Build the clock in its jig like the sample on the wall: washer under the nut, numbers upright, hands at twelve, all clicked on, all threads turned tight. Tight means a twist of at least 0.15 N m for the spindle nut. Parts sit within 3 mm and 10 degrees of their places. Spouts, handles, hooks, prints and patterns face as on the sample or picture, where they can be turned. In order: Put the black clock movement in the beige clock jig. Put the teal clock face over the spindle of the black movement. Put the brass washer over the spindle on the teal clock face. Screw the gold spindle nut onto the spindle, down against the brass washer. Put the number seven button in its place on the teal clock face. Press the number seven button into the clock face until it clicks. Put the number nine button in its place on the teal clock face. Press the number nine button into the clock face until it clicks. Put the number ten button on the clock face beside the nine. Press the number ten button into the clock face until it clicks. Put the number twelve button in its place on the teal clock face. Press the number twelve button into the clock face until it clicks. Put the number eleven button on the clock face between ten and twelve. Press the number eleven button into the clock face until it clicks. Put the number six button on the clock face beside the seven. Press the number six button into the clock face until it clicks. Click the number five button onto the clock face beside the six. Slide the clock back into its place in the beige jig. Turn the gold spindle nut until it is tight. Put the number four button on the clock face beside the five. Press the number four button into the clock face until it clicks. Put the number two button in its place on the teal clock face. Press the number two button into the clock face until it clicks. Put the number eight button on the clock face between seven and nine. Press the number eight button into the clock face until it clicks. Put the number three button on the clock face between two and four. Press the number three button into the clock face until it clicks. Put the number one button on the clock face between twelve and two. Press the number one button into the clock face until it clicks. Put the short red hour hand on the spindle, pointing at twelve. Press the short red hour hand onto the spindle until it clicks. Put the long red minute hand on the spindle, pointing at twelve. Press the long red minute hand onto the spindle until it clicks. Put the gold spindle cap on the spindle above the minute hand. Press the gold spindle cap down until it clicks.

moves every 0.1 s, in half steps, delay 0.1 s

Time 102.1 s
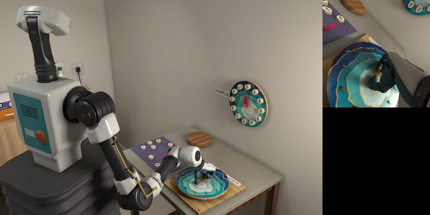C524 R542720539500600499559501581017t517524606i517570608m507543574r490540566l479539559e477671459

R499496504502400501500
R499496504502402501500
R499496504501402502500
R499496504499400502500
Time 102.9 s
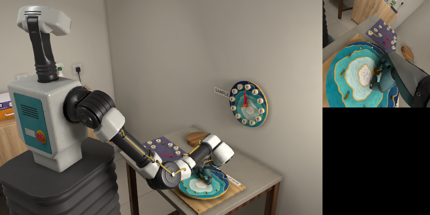C524 R542720540500600500431500572017t517524606i517570608m507543574r490540566l479539559e499659478

R496494501500440500500
R496496499498468499500
R496496499
hold
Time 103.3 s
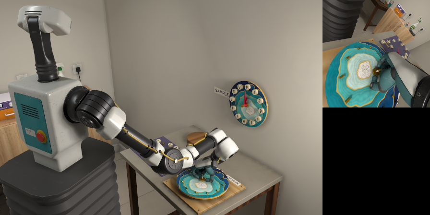C524 R542720540500600500413500550017t517524606i517570608m507543574r490540566l479539559e501656489

hold
R497498497t500502500i500498500
R495498496500504500500t500505500i500495500
R495498496500520500500
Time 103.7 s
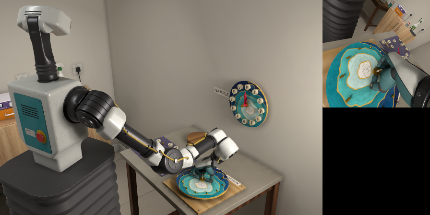C524 R542720540500600500414500551015t517526606i517568608m507543574r490540566l479539559e500656488

R499496498500544500500i500495500
R499498498501572498500t500497500i501495500
R499498498501594498500t500500499i500498499
R499498498500602500500t501506497i501493497m500500498r500500498l500501498
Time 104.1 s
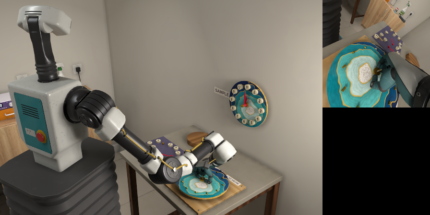C524 R542720540500600499444501583012t517526606i518563608m507543574r490540566l479539559e497660472

R501498498500604500500t501513495i502489494m500500497r500500497l501500497
R502498499501602498500t502514495i503487493m500500497
R502498499501600498500t501513495i503485493m500500497r500500497l501501497
R502496499501600498500t501513495m500500497r500500497l501500497
